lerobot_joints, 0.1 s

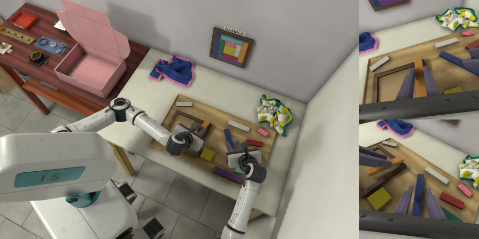R joints 56 37 -39 81 -100 71 -30, 637 -154 60, 40 60 -69, 83 -56 0, 36. L joints 74 5 -78 92 -154 102 85, 584 -7 63, 72 15 -68, 19 -98 0, 24. Torso joints 244. Base. Camera 162 -316 1131, 32 34 -89, 74 -68 0
{"right_j1.pos": 56.2, "right_j2.pos": 36.5, "right_j3.pos": -38.5, "right_j4.pos": 80.9, "right_j5.pos": -100.2, "right_j6.pos": 71.3, "right_j7.pos": -30.0, "right_grip.pos": 28, "left_j1.pos": 74.0, "left_j2.pos": 4.9, "left_j3.pos": -78.0, "left_j4.pos": 92.5, "left_j5.pos": -154.1, "left_j6.pos": 101.6, "left_j7.pos": 85.5, "left_grip.pos": 19, "t1.pos": 244.4, "forward.pos": 0.0, "left.pos": 0.0, "turn_left.pos": 0.0}

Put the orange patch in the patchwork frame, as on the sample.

{"right_j1.pos": 56.2, "right_j2.pos": 36.5, "right_j3.pos": -38.5, "right_j4.pos": 80.8, "right_j5.pos": -100.2, "right_j6.pos": 71.3, "right_j7.pos": -30.1, "right_grip.pos": 28, "left_j1.pos": 76.5, "left_j2.pos": 0.1, "left_j3.pos": -81.6, "left_j4.pos": 87.8, "left_j5.pos": -151.7, "left_j6.pos": 105.9, "left_j7.pos": 93.9, "left_grip.pos": 14, "t1.pos": 245.3, "forward.pos": 0.0, "left.pos": 0.0, "turn_left.pos": 0.0}
